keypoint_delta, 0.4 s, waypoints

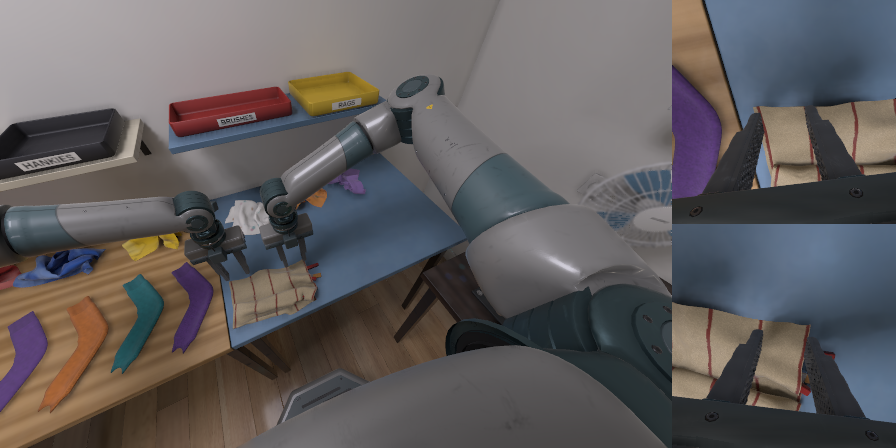R -128 603 372, 0 100 0, 92 0 39, 46. L -295 601 325, 1 100 0, 92 -1 39, 46. Base. Head -23 49. Camera 652, 0 76 65, 100 0 0

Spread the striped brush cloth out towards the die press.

R498503499501500501501499501 L502504501497500500497499500 B500500500
